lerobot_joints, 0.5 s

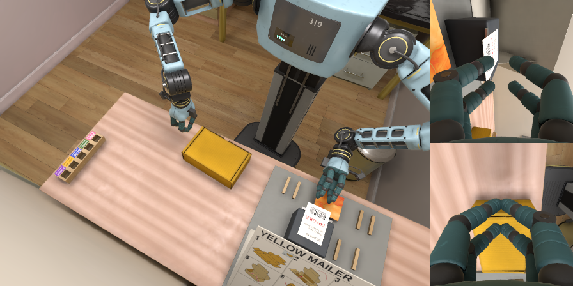R joints 71 51 -84 107 75 -84 -127, 457 -193 141, 3 0 -100, -100 -6 -3, 0, tips 19 -6 132, 19 6 132, -19 5 131, -19 -7 131. L joints 32 78 -108 125 -64 -85 -47, 370 337 118, 97 18 -14, 14 3 99, 17, tips 19 17 130, 19 -16 130, -19 -16 130, -19 17 130. Torso joints 804. Base. Camera 776 195 911, -38 -29 -88, -61 79 0
{"right_j1.pos": 71.3, "right_j2.pos": 50.5, "right_j3.pos": -83.7, "right_j4.pos": 106.9, "right_j5.pos": 74.7, "right_j6.pos": -84.5, "right_j7.pos": -127.2, "right_grip.pos": 0, "right_thumb_x.pos": 18.8, "right_thumb_y.pos": -6.0, "right_thumb_z.pos": 131.5, "right_index_x.pos": 18.6, "right_index_y.pos": 6.1, "right_index_z.pos": 131.7, "right_middle_x.pos": -18.6, "right_middle_y.pos": 5.2, "right_middle_z.pos": 131.1, "right_ring_x.pos": -18.6, "right_ring_y.pos": -7.3, "right_ring_z.pos": 131.4, "left_j1.pos": 32.0, "left_j2.pos": 77.6, "left_j3.pos": -107.6, "left_j4.pos": 124.5, "left_j5.pos": -63.8, "left_j6.pos": -84.5, "left_j7.pos": -47.5, "left_grip.pos": 15, "left_thumb_x.pos": 18.9, "left_thumb_y.pos": 16.8, "left_thumb_z.pos": 130.3, "left_index_x.pos": 18.6, "left_index_y.pos": -16.2, "left_index_z.pos": 130.3, "left_middle_x.pos": -18.6, "left_middle_y.pos": -16.3, "left_middle_z.pos": 130.4, "left_ring_x.pos": -18.6, "left_ring_y.pos": 17.1, "left_ring_z.pos": 130.1, "t1.pos": 804.2, "forward.pos": 0.0, "left.pos": 0.0, "turn_left.pos": 0.0}

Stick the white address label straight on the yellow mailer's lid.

{"right_j1.pos": 71.3, "right_j2.pos": 50.5, "right_j3.pos": -83.7, "right_j4.pos": 106.9, "right_j5.pos": 74.7, "right_j6.pos": -84.5, "right_j7.pos": -127.2, "right_grip.pos": 0, "right_thumb_x.pos": 18.9, "right_thumb_y.pos": -2.2, "right_thumb_z.pos": 129.7, "right_index_x.pos": 18.6, "right_index_y.pos": -0.3, "right_index_z.pos": 128.7, "right_middle_x.pos": -18.6, "right_middle_y.pos": -0.5, "right_middle_z.pos": 128.5, "right_ring_x.pos": -18.6, "right_ring_y.pos": -2.6, "right_ring_z.pos": 129.3, "left_j1.pos": 32.6, "left_j2.pos": 72.4, "left_j3.pos": -105.7, "left_j4.pos": 116.1, "left_j5.pos": -61.4, "left_j6.pos": -81.7, "left_j7.pos": -45.0, "left_grip.pos": 17, "left_thumb_x.pos": 18.9, "left_thumb_y.pos": 17.8, "left_thumb_z.pos": 131.2, "left_index_x.pos": 18.6, "left_index_y.pos": -17.7, "left_index_z.pos": 131.1, "left_middle_x.pos": -18.6, "left_middle_y.pos": -17.8, "left_middle_z.pos": 131.1, "left_ring_x.pos": -18.6, "left_ring_y.pos": 18.0, "left_ring_z.pos": 131.2, "t1.pos": 804.2, "forward.pos": 0.0, "left.pos": -0.1, "turn_left.pos": 0.0}
